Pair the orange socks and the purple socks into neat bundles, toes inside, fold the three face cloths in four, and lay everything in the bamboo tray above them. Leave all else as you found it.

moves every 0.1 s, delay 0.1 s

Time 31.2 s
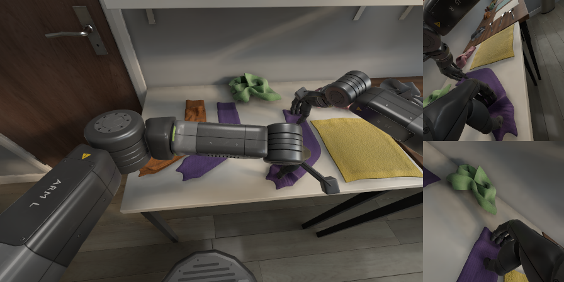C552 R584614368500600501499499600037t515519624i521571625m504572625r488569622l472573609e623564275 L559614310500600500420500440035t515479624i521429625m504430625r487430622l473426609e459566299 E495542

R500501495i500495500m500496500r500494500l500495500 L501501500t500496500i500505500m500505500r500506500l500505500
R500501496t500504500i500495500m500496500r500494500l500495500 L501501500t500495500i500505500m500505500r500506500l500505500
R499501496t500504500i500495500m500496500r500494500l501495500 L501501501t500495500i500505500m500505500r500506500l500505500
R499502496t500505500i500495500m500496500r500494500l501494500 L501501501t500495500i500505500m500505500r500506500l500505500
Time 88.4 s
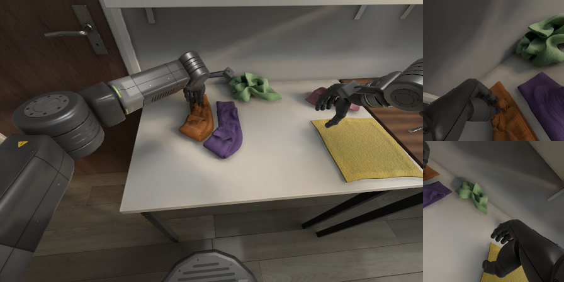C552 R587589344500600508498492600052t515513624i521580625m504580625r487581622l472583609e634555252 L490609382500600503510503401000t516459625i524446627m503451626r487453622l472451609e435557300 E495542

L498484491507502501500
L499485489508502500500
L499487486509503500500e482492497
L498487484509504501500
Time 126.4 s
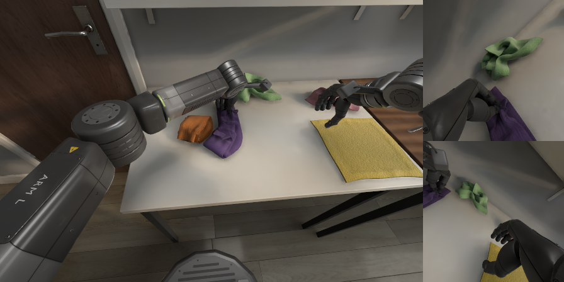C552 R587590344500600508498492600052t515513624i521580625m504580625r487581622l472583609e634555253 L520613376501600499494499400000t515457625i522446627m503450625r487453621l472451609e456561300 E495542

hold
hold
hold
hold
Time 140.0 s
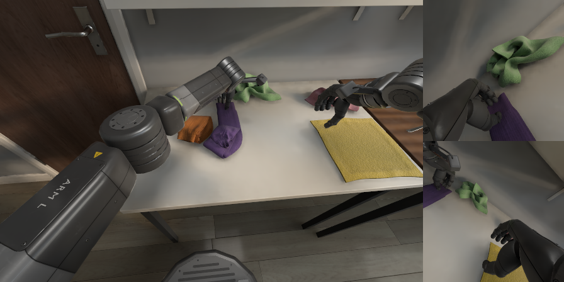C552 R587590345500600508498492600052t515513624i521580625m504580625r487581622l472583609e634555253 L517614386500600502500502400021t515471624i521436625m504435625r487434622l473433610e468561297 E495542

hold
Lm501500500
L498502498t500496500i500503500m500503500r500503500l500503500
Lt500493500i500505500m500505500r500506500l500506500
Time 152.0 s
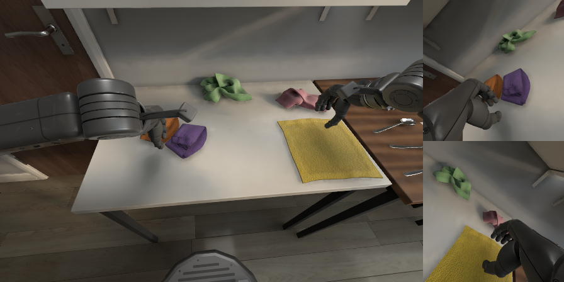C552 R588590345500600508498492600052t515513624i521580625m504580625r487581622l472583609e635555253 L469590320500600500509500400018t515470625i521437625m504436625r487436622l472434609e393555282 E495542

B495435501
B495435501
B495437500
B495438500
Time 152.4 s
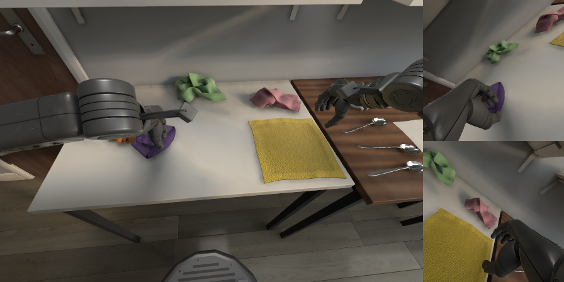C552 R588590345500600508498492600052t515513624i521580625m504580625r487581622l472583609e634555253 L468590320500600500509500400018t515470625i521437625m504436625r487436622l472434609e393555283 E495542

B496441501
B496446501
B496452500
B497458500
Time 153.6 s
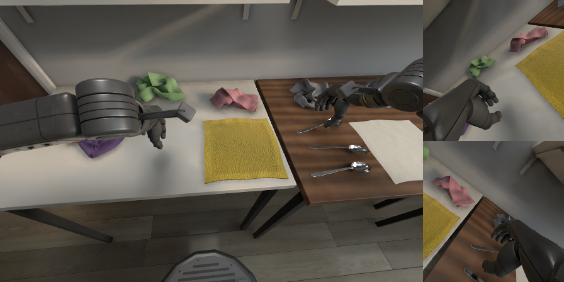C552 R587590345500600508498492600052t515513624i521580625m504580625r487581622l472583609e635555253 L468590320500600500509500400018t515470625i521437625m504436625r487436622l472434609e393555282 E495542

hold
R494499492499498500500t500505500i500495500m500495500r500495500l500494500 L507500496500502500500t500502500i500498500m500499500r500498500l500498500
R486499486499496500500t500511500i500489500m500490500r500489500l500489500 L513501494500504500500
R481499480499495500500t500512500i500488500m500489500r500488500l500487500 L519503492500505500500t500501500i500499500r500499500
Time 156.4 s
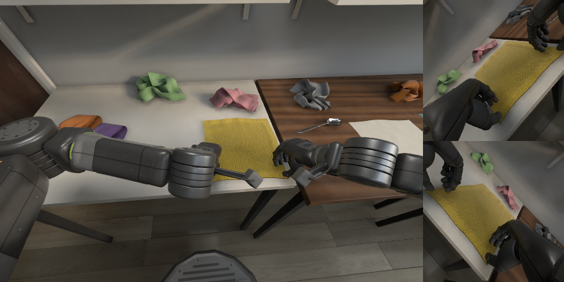C552 R554612311499600502466498594021t515529624i521564625m504565626r487565622l472568609e634560253 L502612308500600502482502402021t515471625i521435625m504436625r487435622l472432609e419568295 E495542

R498508500 L498508500
R499506499 L499506499
R499505499 L499505499
Rm500501500 L499504499
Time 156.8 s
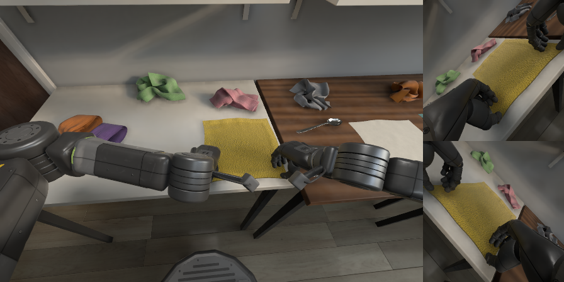C552 R554614312499600503466497594020t515529624i521564625m504564625r487565622l472568609e634561254 L502614309501600503481503402020t515471624i521435625m504436625r487435622l472432609e418570295 E495542

R499503499t500500501 L499503500t500501500
R499502499m500501500 L499502500
Rt500501500i500499500m500499500r500496500l500495500
R500501499t501506498i500496499m500498499r500494500l500493500 L499501499m500499500
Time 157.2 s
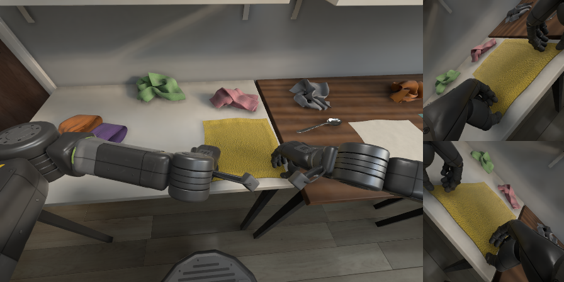C552 R554614312499600503466497594020t515530624i521564625m504564625r487564622l472567609e634561254 L502614308500600503481503402020t515471624i521436625m504436625r487435622l472432609e418570295 E495542

Rt501505499m500498500r500494500
Rt501503499i500498499 Lt500501500
hold
R499501499t500499500i500501500 Lm500499501
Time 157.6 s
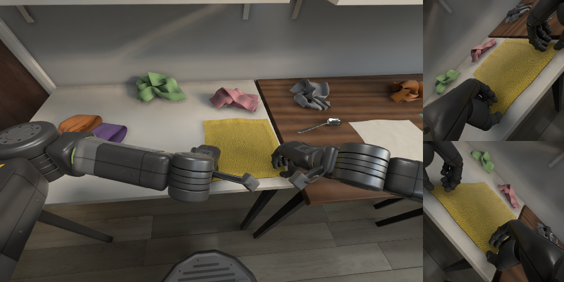C552 R554614312499600503466497594014t515533623i521562624m504563625r487559622l472561609e634561254 L502614308500600503481503402020t515471624i521436625m504435625r487435622l472432609e418570295 E495542

Rt500498501i500501501 Li500499500
Rt500501500i500500501 L499501500t500499500i500503500m500502500r500503500l500503500
R499501500t501510497i500495499m500497499 Lt500496500i500505500m500505500r500505500l500505500
Rt502520493i500489497m500494498r500499500l500499500 L499501501r500505500l500505500
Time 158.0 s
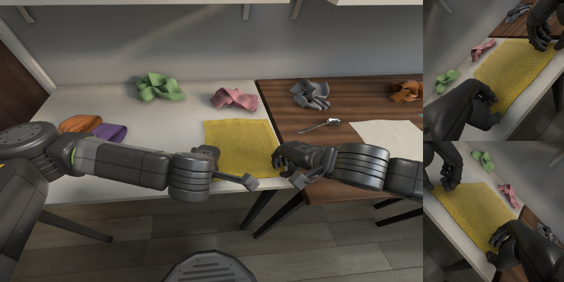C552 R554614312499600503466497594012t516535623i521561625m504562624r487559622l472561609e634561254 L502614308500600503481503402018t515470624i521437626m504437625r487437622l472435609e418570295 E495542

R499501501t503524490i499487495m500493497 L499501501i500506500m500505500r500505500l500505500
R499501501t502517493i499490496m500494498r500498500l501498500 L499502502t500496500i500506500m500505500r500505500l500505500
R499501501i499489496 L499501501i500506500m500505500r500505500l500505500
R499501502500500500500t502514494i500488496m500497500r500498500l500498500 L499501501t500496500i500507500m500505500r500505500l501505500
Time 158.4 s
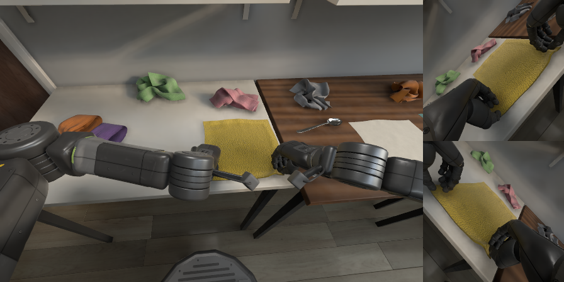C552 R554614313499600503466497594000t516546620i520558624m504555622r488557622l473559609e634561254 L502614309501600503481503402009t515467624i521443626m504443626r487444622l472441609e418570295 E495542

R499501502i500487496m500497500r500498500l500498500 L499502502t500495500i500507499m500506500r500505500l501505500
R499501502t503514493m500497500r500498500l500497500 L500502502t500494500i500508499m500506500r500506500l500505500
Rt503514493i499486495m501496499r500497500l500497500 L500502502t500495499i500507498m500506499r500506500l500505500
R499501501t503511495l500497500 Lt500498499m500507499l500505500
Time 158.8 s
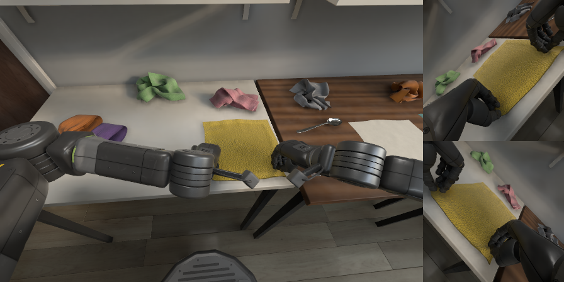C552 R553614313499600503466497594000t515550618i521554624m504553623r487554622l472556609e634562255 L502614310500600503481503402001t515466625i521451625m504448626r487450622l472448609e419570295 E495542

Rt503512495r500498500 L499501501t501485496i499506498m500504498
Rt500490506i500500501m500500502r500495500l500496500 Lt502474490i498510495m501506496
R499499500500500500500t500491506i500499502m499500503r500494500l500495500 L499499500t503466485i498514493m501508494
Rt501493505m499499502l500495500 Lm501508496
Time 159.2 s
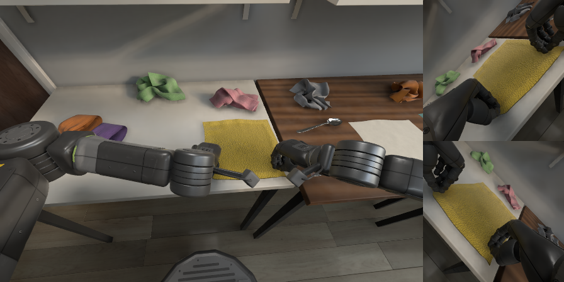C552 R553614314499600503466497594000t514546622i521555625m504552624r487549622l472552609e633562255 L502614310500600503481503402000t514458623i520451625m504453623r487453622l472451609e418569295 E495542

Rt500498503i500496500m500497501 Lt504474487
R500501499t501502501i500494499m500496500
Rt501503500m500495500 Lt504476488
Rt501504499i499496499m500499500
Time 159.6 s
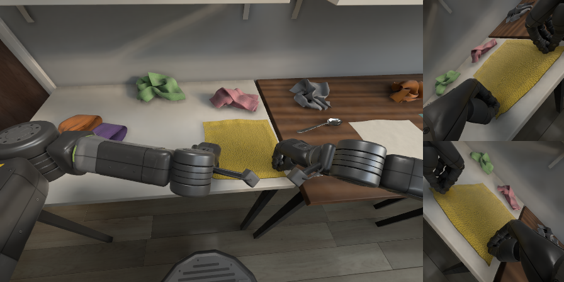C552 R553614314499600503466497594000t514544625i522552626m504550626r487547622l472549609e634562255 L502614310500600503481503402000t514456623i521450625m504453624r487453622l472451609e419569295 E495542

Rt502515494i498490496m501496498
Rt503519492i498488495m501495497l500501500 Lt504477488i498517492
R500500499t502506497i499498499m500504500r499508501l499507501 Lt503489495i499505498m500496500r500493501l499494501
R500499499499500499500t502487501i500511500m500515501r499515501l498518501 L500497499t501511501i500489501m499485502r499480502l498484501
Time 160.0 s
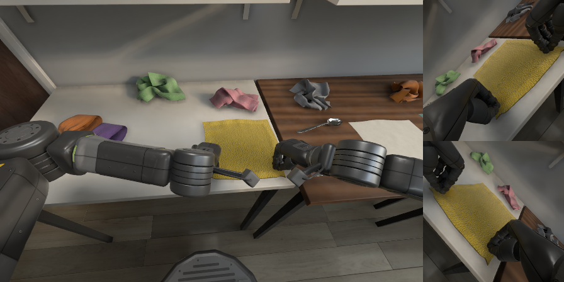C552 R553614314499600503466497594000t514547624i521553626m504550625r487548622l472550609e634562255 L502614310500600503481503402000t515456623i522450626m504452624r487451622l472450610e419569295 E495542

R500498499t502478501i501518500m500523500r499523500l500525500 L500496499t501521502i501478501m499476502r500480500l499478500
R499497500499500499500t502477501i500517500m500520500r500516499l501518499 L499495499t500522502i501481500m500482502r501482499
R499496499t500476500i500517499m500517500r501508499 L499496499499499500500i500486499m501488500l501492499
R499495499t500482499i499512498m500508500r501506499l501504499 L499496499m501494499r500494499l502494499
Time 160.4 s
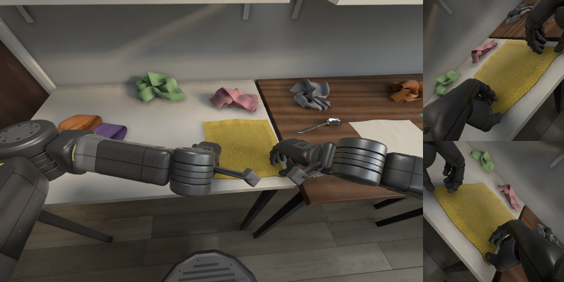C552 R553613313500600502466498594034t516524624i521571626m504573625r487569622l472574609e633562255 L502612310500600502482502402032t515477625i522429626m504430626r488429622l471429610e419569295 E495542

R499495499500501500500t499493500i500505499m500502500l501502500 L499496500
Rt499502500i500499500m500498500 L500496500t500501500r500499500l501496500
R498497500t500505501i500496501m500497500 L500496500500499500500
R498497500500501500500t500504500
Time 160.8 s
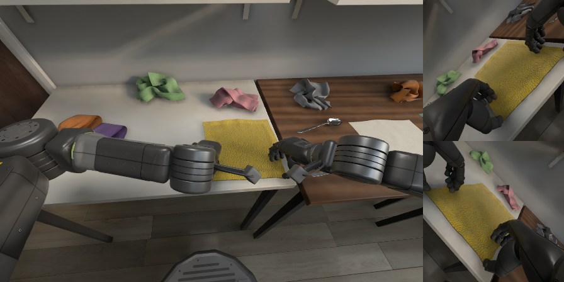C552 R553612313499600502467498594042t515518624i521575625m504574625r487574621l473576609e633561256 L503611310500600502483502402038t515479625i521427625m504426625r488426622l473424609e419568295 E495542

R498497500500502500500t500502500 L501498500500498500500
R498497500 L501498500
R498497501500502499500 L501498500
L500498500500499500500
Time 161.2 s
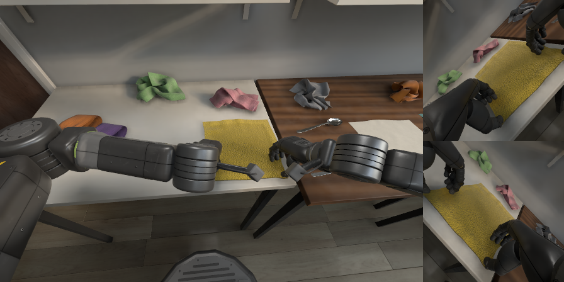C552 R553611314500600501469499595039t515520624i521573625m504573625r487574621l473576609e633562257 L503611310500600502484502401038t515479625i521427625m504426625r488426622l473424609e420568296 E495542

L500499499
hold
hold
hold
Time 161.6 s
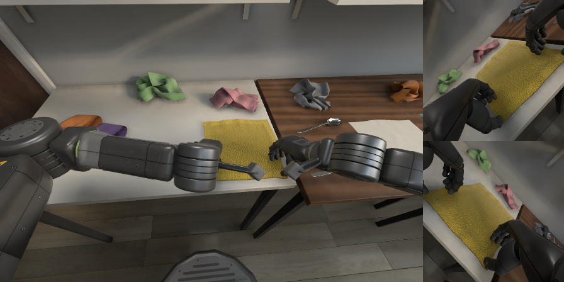C552 R552611314500600501470499595039t515520624i521573625m504573625r487574621l473576609e632562258 L503611310500600502485501401038t515479625i521427625m504426625r488426622l473424609e421568296 E495542

R499500499 L500500500501500499500
R499503501502500501500 L501504502502500499500
R499507502503500502500 L501508503503499499500
R499508502 L501510502503499500500
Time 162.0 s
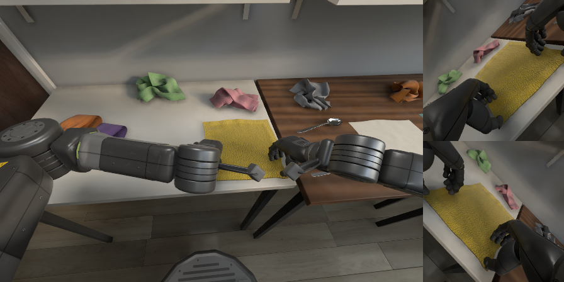C552 R552612315499600503470496595039t515520624i521573625m504573625r487574621l473576609e633563257 L504612311501600504486504401038t515479625i521427625m504426625r488426622l473424609e421569296 E495542

R499508501502500501500 L501509501
R498506500 L500507500501500500500
R499507499 L499507500
R500505500t501502500 L499506500
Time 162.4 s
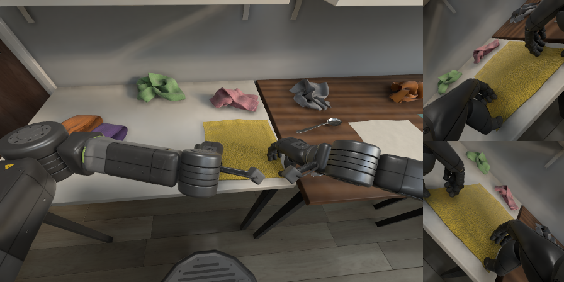C552 R552614316498600505470494595039t514519624i521573625m504573625r487574621l473576609e633563258 L505614313501600506486506401038t514479624i521427625m504426625r488426622l473424609e422571297 E495542

R500504500 L499504501t502501500
Rt502501501
R500503500 L498503500t503501500
R500502500 L498502500t503500501
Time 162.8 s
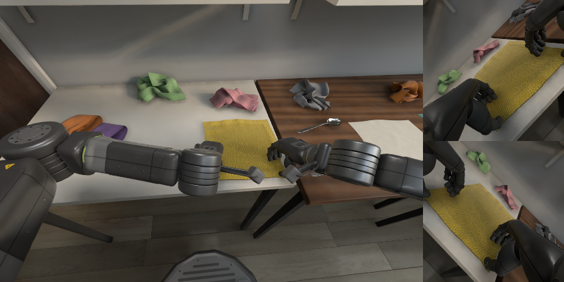C552 R552614316498600505470495595039t514520624i521573625m504573625r487574621l473576609e633563257 L505614312501600505486505401038t514480624i521427625m504426625r488426622l473424609e422571296 E495542

hold
Lt503500501
Rt502502500
hold
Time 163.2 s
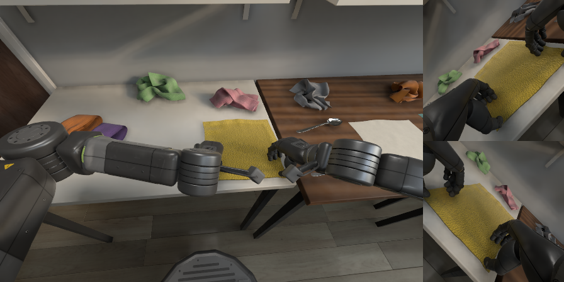C552 R552614316498600505470495595039t515520625i521573625m504573625r487574621l473576609e633563257 L504614312501600505486505401039t515480624i521427625m504426625r488426622l473424609e422570296 E495542

hold
Rt501505500i500497500m500497500r500497500l500497500 Lt502496500i500503500m500503500r500504500l500502500
R499502501t500506500i500495500m500495500r500496500l500495500 L499503501t501495500i500505500m500504500r500505500l500504500
Ri500495500r500496500 Lm500504500r500505500l500504500
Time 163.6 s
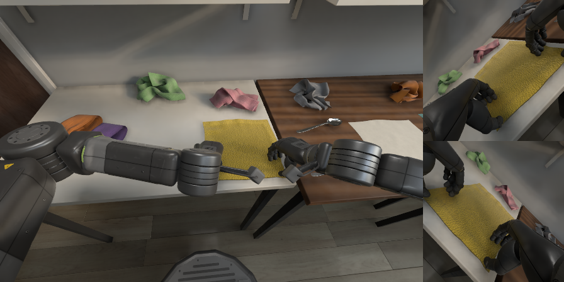C552 R552614316498600505470495595034t515522625i521571625m504571625r487571621l473573609e633563257 L504614312501600505486505401035t515479625i521429625m504429625r488429622l473426609e421570296 E495542

R498502502t500505500i500495500m500495500r500496500l500495500 L500502503t500495500i500505500m500504500r500505500l500504500
R498502502t500505500i500495500m500495500r500496500l500495500 Lt500495500i500505500m500504500r500505500l500505500
R498503503t500505500i500495500m500495500r500496500l500495500 L499502503t500495500i500505500m500504500r500505500l500505500
R498502503t501505500i500495500m500495500r500496500l500495500 L499502503t501495500i500505500m500504500r500505500l500505500
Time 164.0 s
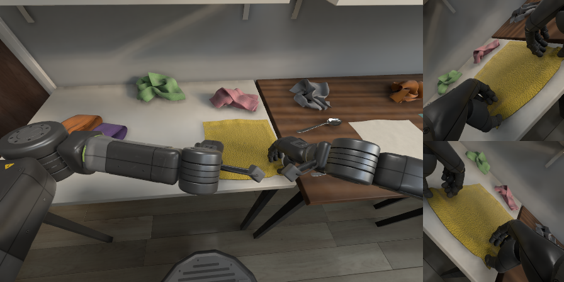C552 R552614317498600505470495595024t514526625i521565626m504565625r487567621l472567609e632563258 L505614313501600505486505401025t514475625i521435625m504434625r488435622l473432609e422570296 E495542

Rt501506500i500494500m500495500r500496500l500495500 L499503503t501494500i500505500m500504500r500505500l500505500
R499502502i500494500m500495500r500496500l500495500 L499502503t501494500i500505500m500504500r500506500l500505500
R499503502t500506500i500494500m500495500r500496500l500495500 L499502503t500494500i500505500m500504500r500506500l500505500
R499503503t500506500i500494500m500495500r500496500l500495500 L499503503t500494500i500506500m500504500r500506500l500506500
